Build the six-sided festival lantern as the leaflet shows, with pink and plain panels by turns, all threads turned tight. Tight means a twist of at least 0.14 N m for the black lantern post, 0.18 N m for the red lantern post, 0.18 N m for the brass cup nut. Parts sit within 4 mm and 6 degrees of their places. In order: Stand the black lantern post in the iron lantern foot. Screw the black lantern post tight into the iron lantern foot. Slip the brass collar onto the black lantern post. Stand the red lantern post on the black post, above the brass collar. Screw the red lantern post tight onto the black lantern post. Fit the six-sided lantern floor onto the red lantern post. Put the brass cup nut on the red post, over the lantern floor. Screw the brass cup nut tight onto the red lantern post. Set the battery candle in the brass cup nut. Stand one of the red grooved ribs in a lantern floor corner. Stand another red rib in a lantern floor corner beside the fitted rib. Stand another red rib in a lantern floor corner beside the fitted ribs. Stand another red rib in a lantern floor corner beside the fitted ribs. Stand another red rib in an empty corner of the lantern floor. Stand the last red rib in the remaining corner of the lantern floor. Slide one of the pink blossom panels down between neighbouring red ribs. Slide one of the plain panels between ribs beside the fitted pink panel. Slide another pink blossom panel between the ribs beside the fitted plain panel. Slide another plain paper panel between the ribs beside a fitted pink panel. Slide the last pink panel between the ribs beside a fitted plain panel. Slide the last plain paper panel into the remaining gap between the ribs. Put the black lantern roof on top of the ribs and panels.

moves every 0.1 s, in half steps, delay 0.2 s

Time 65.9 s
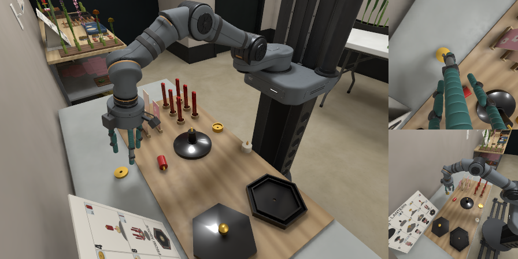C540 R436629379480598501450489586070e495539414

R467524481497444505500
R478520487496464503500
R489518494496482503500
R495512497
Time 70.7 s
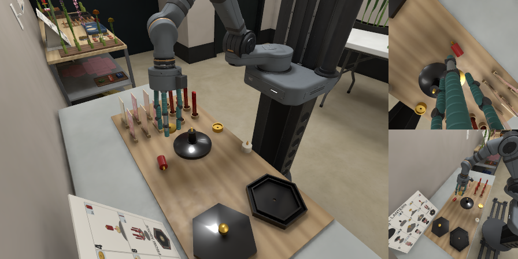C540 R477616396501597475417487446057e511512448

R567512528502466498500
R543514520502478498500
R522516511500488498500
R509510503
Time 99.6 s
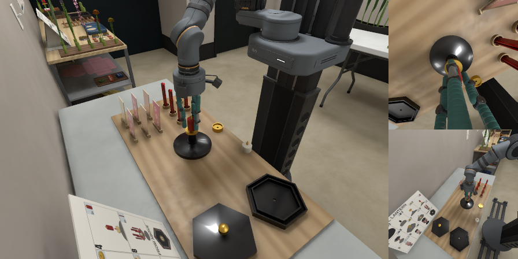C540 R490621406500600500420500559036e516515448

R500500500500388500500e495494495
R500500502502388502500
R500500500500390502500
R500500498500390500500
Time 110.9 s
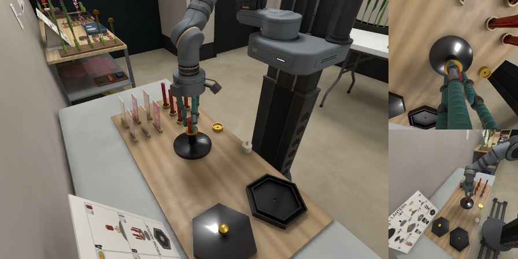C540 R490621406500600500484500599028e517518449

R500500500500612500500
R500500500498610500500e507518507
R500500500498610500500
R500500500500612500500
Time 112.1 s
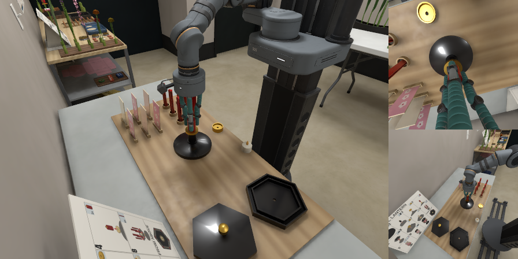C540 R490621406500600500582500442028e520526451

R500500500500500500510
R500500500500500500508
hold
hold
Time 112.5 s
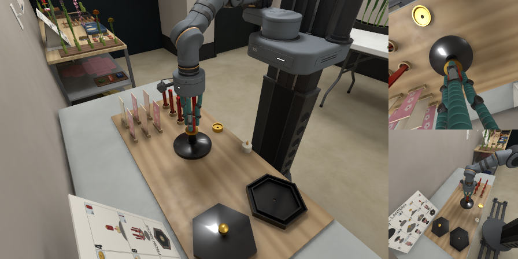C540 R490621406500600500580500441030e520526451

R500500500500492500500
R500500500500454500500
R500500500500412500500
R500500500500392500500
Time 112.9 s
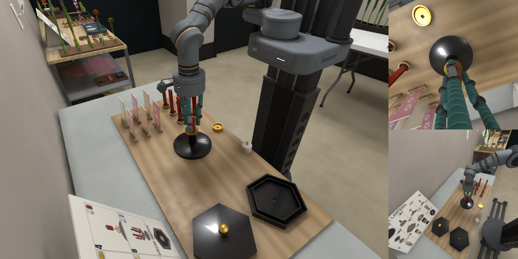C540 R490621406500600500582500442036e520526451

R500500500500390500500e495488497
R500500500500388500500
R500500500500388500500
R500500500500388500500
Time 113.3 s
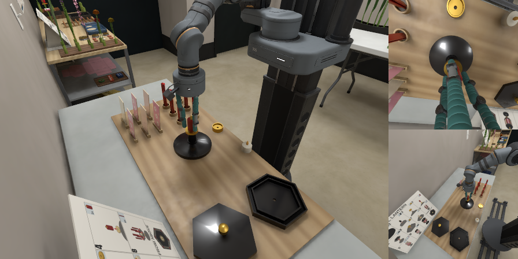C540 R490621406500600500599500511036e519523450

R500500500500390500500e498492498
R500500500500388500500
R500500500500388500500
R500500498500390500500
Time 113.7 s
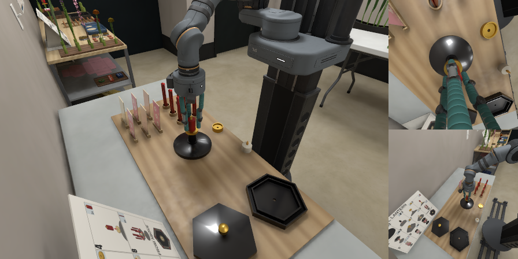C540 R490621406500600500559500581036e518520449

R500500500500390500500
R500500502500388500500e495492497
R500498500500388500500
R500500500500388500500
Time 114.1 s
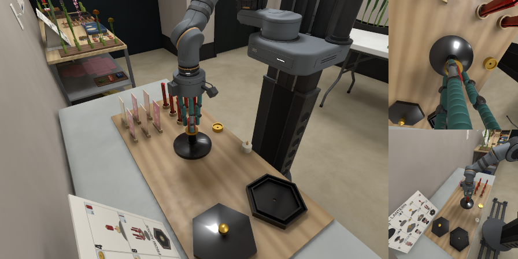C540 R490622406500600500470500595036e517516448

R500500498500388500500
R500500500500390500500e495492497
R500500500500390500500
R500500502502388500500
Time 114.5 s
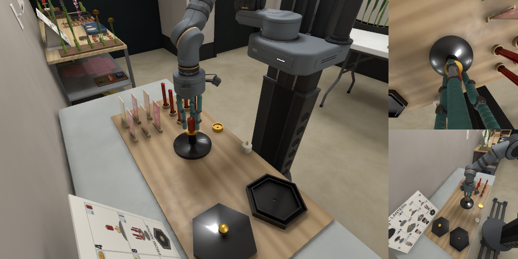C540 R490621406500600500409500542036e516514447

R500500500502388502500
R498500500500388500500e498496498
R500500500500388500500
R500500502500390500500
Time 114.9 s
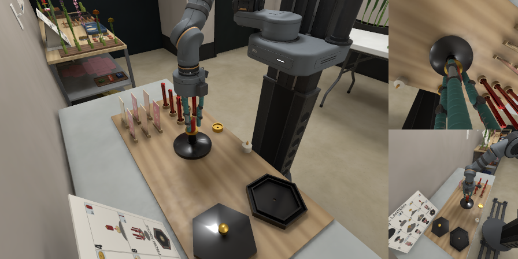C540 R490622406500600500408500462036e515512446

R500502500500390500500
R500500498500388500500
R500500500500396502500e499494496
R500498500500436502500
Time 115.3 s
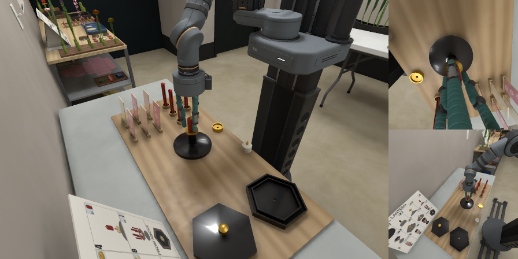C540 R490622406500600500466500406036e513510445

R500498502500476500500
R500500500
hold
hold
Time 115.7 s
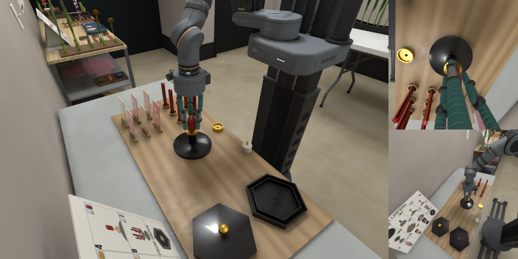C540 R490621406500600500505500400036e514510445

hold
R500500500500500500486
hold
hold
hold
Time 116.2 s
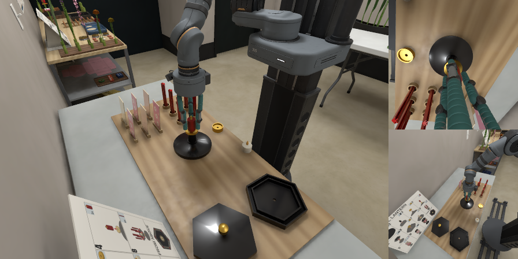C540 R490621406500600500505500400035e514510444

hold
hold
hold
R500500500500500500490
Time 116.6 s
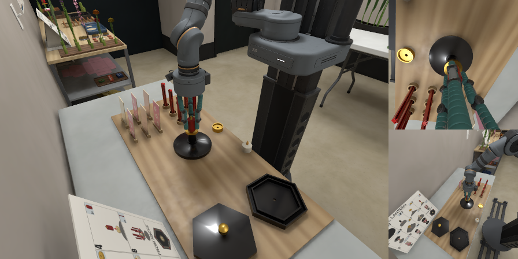C540 R490622406500600500505500400029e514510444

R500500500500524500500
R500500500500568500500
R500500500500600500500
R500500500500610500500e507512509
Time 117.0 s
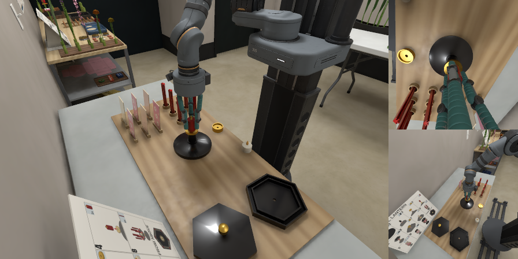C540 R490621406500600500491500400028e514510444

R500500500500612500500
R500500500500612500500
R500500500500612500500
R500500500500612500500
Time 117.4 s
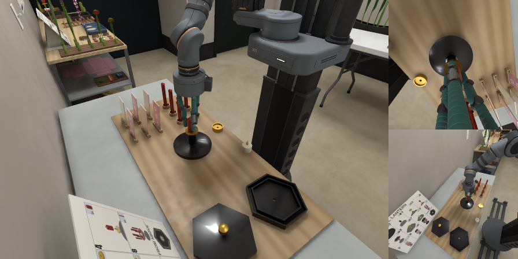C540 R490622406500600500422500438028e515512446

R500500500500612500500e507516509
R500500500500612500500
R500500500498612500500
R500500500500612500500
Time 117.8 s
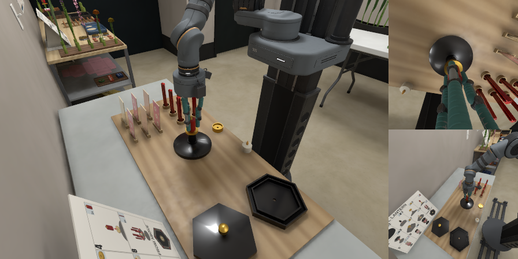C540 R490622406500600501401500516028e516515447

R500500500500610500500
R500500500498610500500e507514509
R500500500500612500500
R500500500500612500500
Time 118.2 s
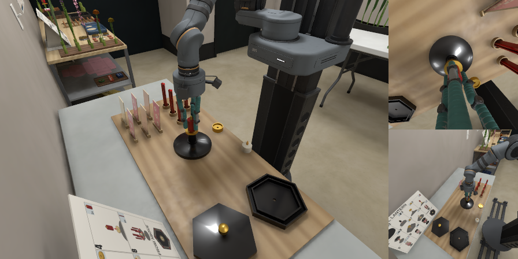C540 R490622406500600500445500584028e517516448

R500500500498612500500
R500500500500612500500
R500500500500612500500e507516507
R500500500500612500500
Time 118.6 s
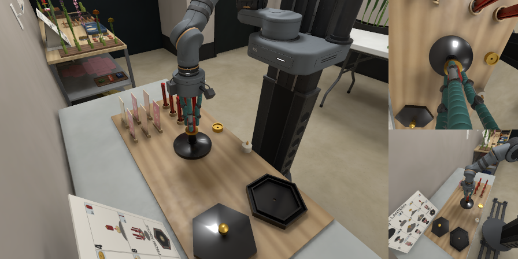C540 R490622406500600500525500597028e517518449

R500500500500612500500
R500500500500612500500
R500500500500612500500e507516505
R500500500500612500500
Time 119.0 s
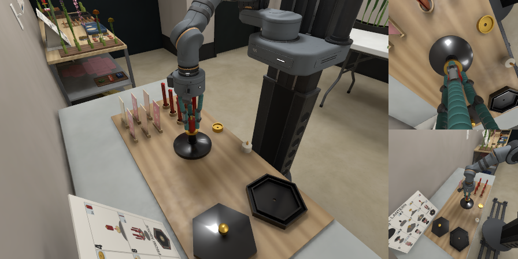C540 R490622406500600500588500547028e519521450

R500500500500614500500
R500500500500616500500
R500500500500590500500e507516505
R500500500500546500500
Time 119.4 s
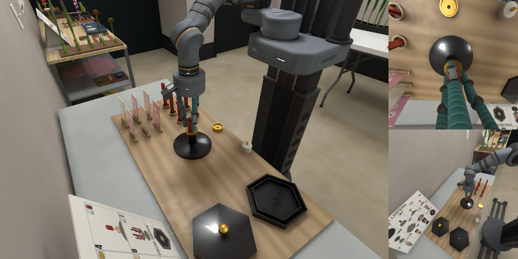C540 R490622406500600500595500468029e520524451

hold
hold
R500500500500504500510
R500500500500504500509
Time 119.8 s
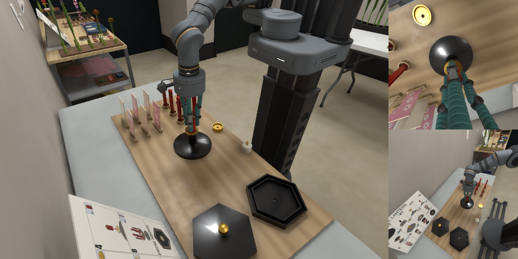C540 R490622406500600500581500442028e521526451

hold
hold
hold
hold
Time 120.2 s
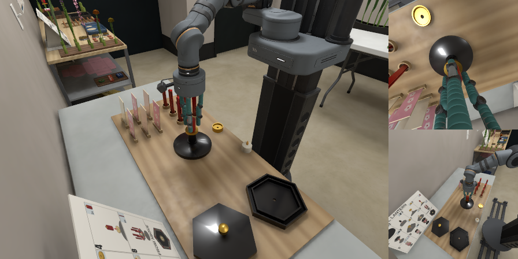C540 R490622406500600500580500441037e521526451

R500488500500500500507
R500472498500498500500
R504446497500496500500
R511430492500490500500
R532432473500472500500
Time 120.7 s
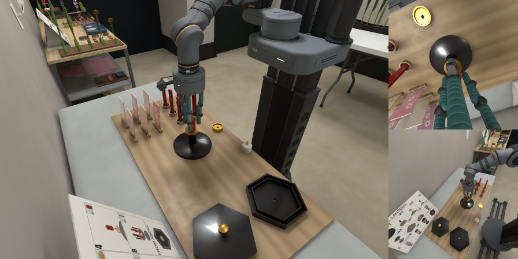C540 R490618406500600500581500441044e521522452

R554448454502454500500
R568470441502446500500
R573488436500442500500
R575498436500442498500e526506456
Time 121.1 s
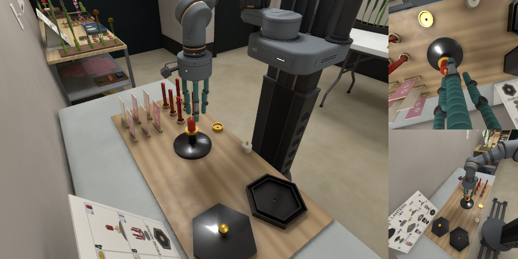C540 R498604399499600500593501463044e526514448

R575504436500442498500e526512456
R574514438500440500500e527518451
R572524439500440500500
R566536444500442500500
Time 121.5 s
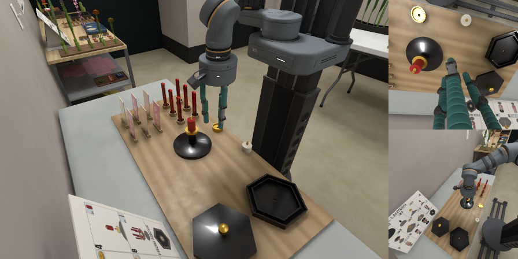C540 R514604385500600500600500505044e532516438

R563548446498442500500
R559558449498442500500
R559562449498442498500
R555564449498442498500
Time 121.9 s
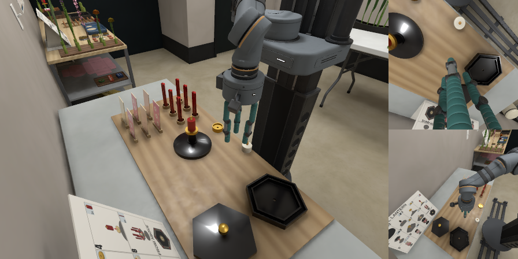C540 R528613373500600501588500548044e537523427

R553562452498444500500
R548556458498450500500
R541548466498458500500
R525538478498474500500
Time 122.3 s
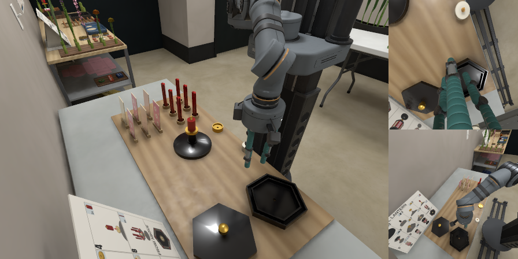C540 R540626363500600501560499580044e541532416

R510526488498488498500
R501514496
hold
hold
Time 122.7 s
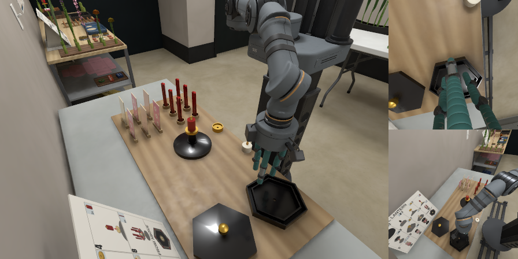C540 R545633358500600501546499589044e543536412

hold
R500508500
R498518498
R495532497
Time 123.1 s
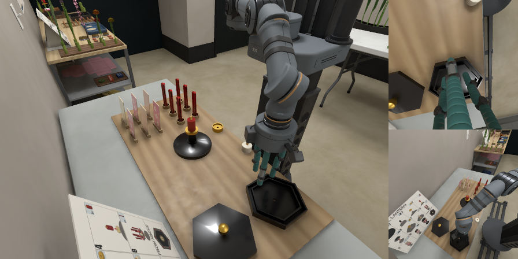C540 R545634358500600500545500589044e543537412

R495542495
R497536496
R500524500
R500512500
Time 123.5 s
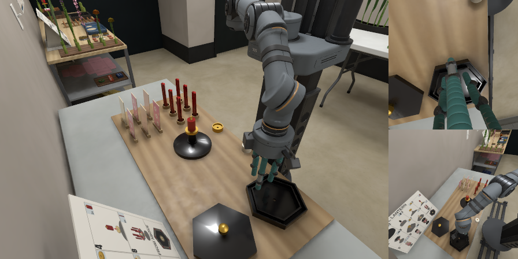C540 R544641358500600500546499589044e542542410

hold
hold
hold
R500498500500500500476
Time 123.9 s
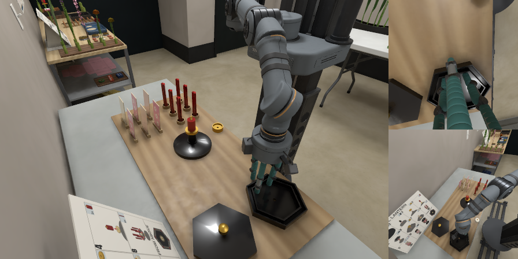C540 R544644358500600500546500589044e542543410

hold
R500500500e503506506
Re499508506
hold
hold
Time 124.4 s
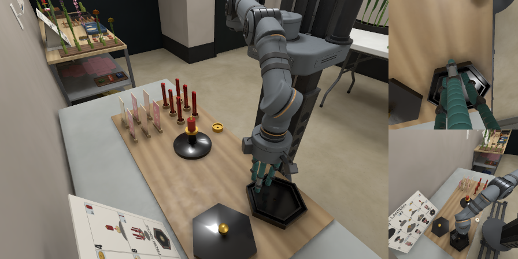C540 R544643357500600500546500589029e542544411

hold
hold
R500500500500500500490
hold
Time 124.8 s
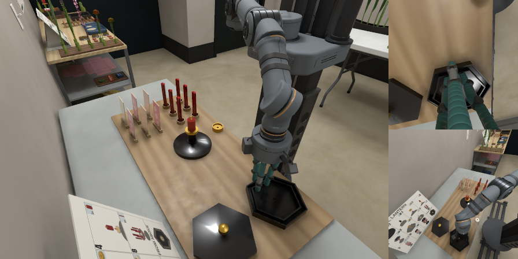C540 R544643358500600500546500589028e542544411

hold
hold
hold
R500488500
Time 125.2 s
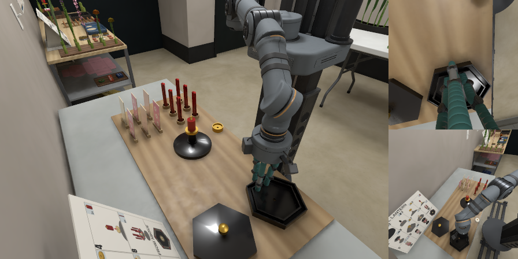C540 R544643358500600500546500589027e542544411

R496472503500498500500
R482452513500492500500
R462438528500484500500
R443426541500478500500
R431420551500472500500
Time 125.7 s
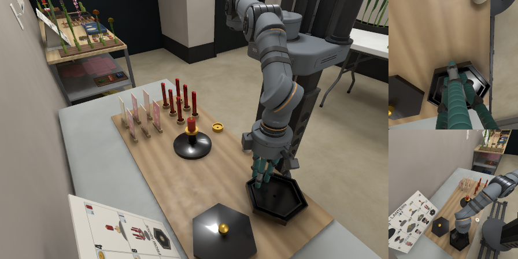C540 R541636359500600500542500591027e540537414

R425418554500470500500
R423418554502470500500
R423420554502470500500
R421424556502468500500
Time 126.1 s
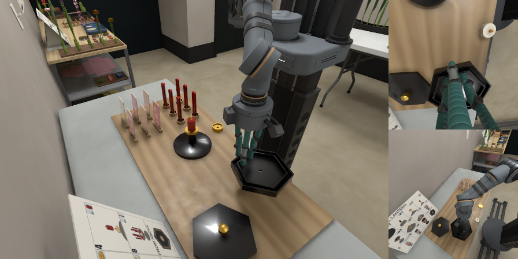C540 R527619370500600499522501597027e533521426

R414436561502468500500e461456552
R408450564502468500500e459468553
R403474567502468500500e454476547
R399494570502468500500
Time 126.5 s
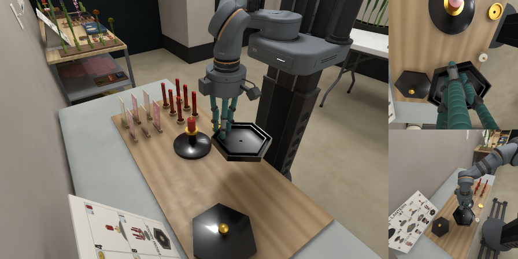C540 R510604383500600499499501600027e525510437

R399506572500470500500
R401510569500472500500
R412510564500474502500
R427512551500478502500
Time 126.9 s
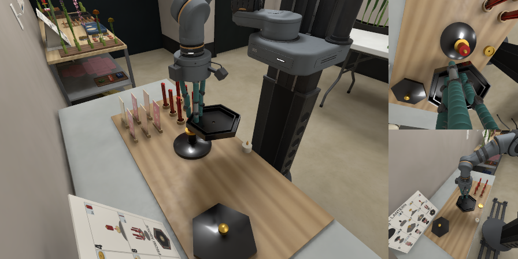C540 R489603398501600500476501597027e514508446

R452512533500484502500
R474512518500492500500
R491508507
hold
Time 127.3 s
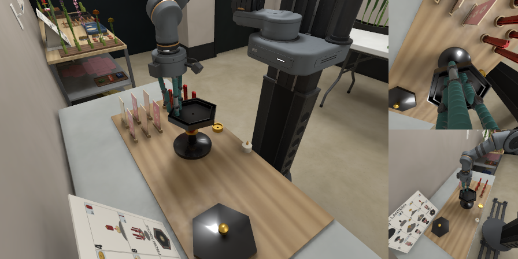C540 R475606408500600500462500592027e508509450

hold
hold
R500508500
R500516500
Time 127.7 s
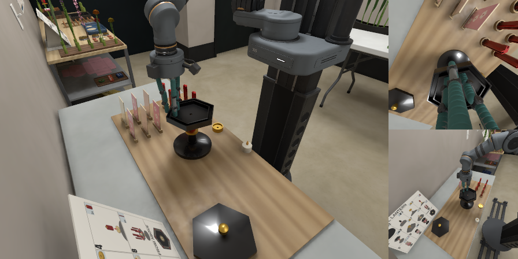C540 R474607408500600500461500592027e508510450

R500520500
R500518500
R502512500
hold
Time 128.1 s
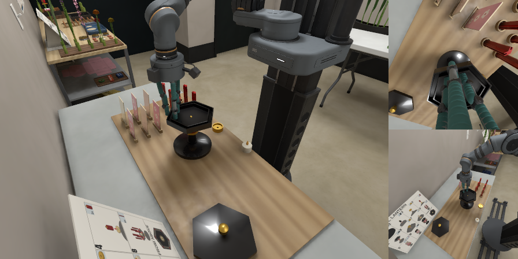C540 R474611408500600500462500592027e508512450

hold
hold
R500502500500500500513
hold
hold
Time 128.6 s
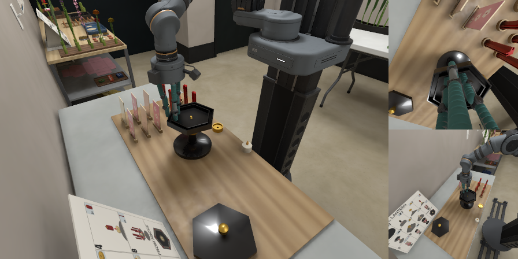C540 R475611408500600500461500592028e508512450

hold
hold
hold
hold
